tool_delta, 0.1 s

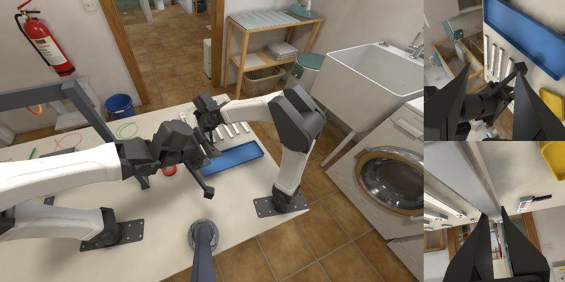R -39 587 516, -31 73 61, -91 -4 -41, 17. L 7 463 284, 58 58 56, -65 75 -10, 55. Camera 638, 0 79 61, 100 0 0

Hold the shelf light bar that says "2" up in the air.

R518487468486501502490 L502496515500497489500
